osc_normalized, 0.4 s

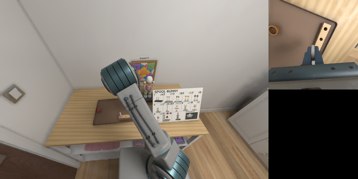R 487 161 890, -1 -1 -100, -89 -45 1, 7. Base. Camera 5 145 1562, 71 -5 -70, -7 -100 0

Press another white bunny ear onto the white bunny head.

[0.141, -0.124, 0.146, 0.000, 0.005, 0.446, 1.00, 0.000, 0.000, 0.000]
